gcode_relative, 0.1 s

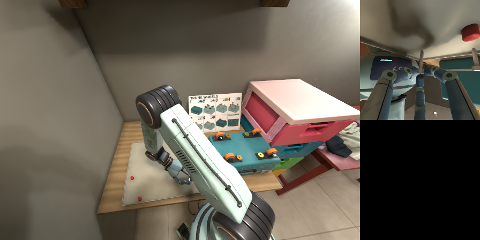R 203 -35 66, -72 -39 -58, 16 -90 40, 11, tips 0 -16 146, 13 10 146, -7 4 142. Base. Camera 38 160 756, 58 -44 -69, -60 -80 0

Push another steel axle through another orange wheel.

G91 G1 X0.5 Y-4.6 Z13.2 A0.7 B0.1 C0.3 S0.0
